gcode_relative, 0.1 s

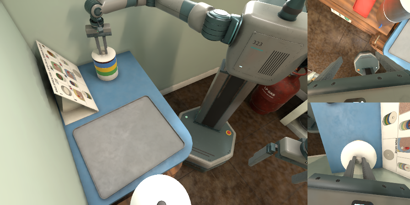R 168 -813 189, 0 0 -100, 59 -81 0, 24. L 560 99 319, 0 0 -100, 0 -100 0, 128. Base. Camera 869 -239 902, -55 -18 -81, -38 92 6

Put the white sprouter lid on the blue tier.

T1 G91 G1 X0.0 Y-0.2 Z-2.7 A0.0 B0.0 C0.0 S0.0
